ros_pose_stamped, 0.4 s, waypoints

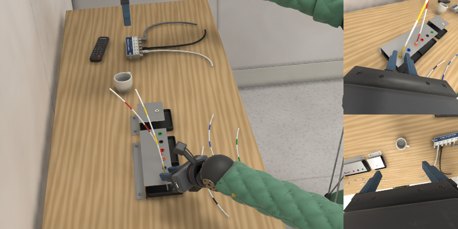R 860 -218 298, 0 0 -100, 0 -100 0, 110. L 788 285 67, 55 -65 -53, -77 -64 0, 20. Camera 838 1412 1101, -5 -80 -60, -99 10 -5
right_pose: {position: {x: 0.8598, y: -0.2181, z: 0.2981}, orientation: {x: 1.000, y: 0.001, z: -0.001, w: 0.001}}
right_gripper: {position: 0.1100}
left_pose: {position: {x: 0.7877, y: 0.2845, z: 0.0675}, orientation: {x: 0.792, y: -0.371, z: 0.441, w: 0.204}}
left_gripper: {position: 0.0205}

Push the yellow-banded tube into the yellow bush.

right_pose: {position: {x: 0.8597, y: -0.2182, z: 0.2983}, orientation: {x: 1.000, y: 0.001, z: 0.000, w: 0.001}}
left_pose: {position: {x: 0.7813, y: 0.2930, z: 0.0758}, orientation: {x: 0.792, y: -0.371, z: 0.440, w: 0.204}}
